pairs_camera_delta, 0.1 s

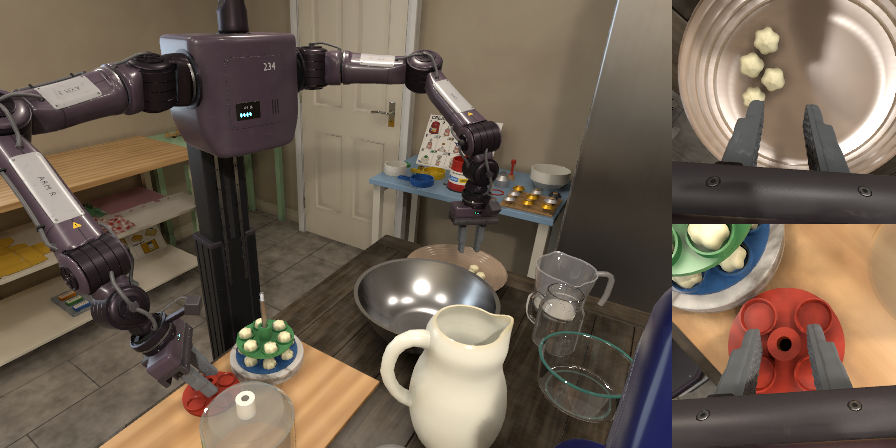R -224 276 763, 51 71 48, 24 42 -88, 35. L 342 59 1111, 0 91 43, -100 3 -6, 30. Base. Camera 618, 0 -90 -43

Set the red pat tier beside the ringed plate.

R: position x=+0 y=+0 z=+0 rotation rx=-0.1 ry=+0.0 rz=+0.0 grip=-15 | L: position x=+0 y=+0 z=+0 rotation rx=+0.0 ry=+0.0 rz=+0.0 | base forward=+0 left=+0 turn_left=+0.0
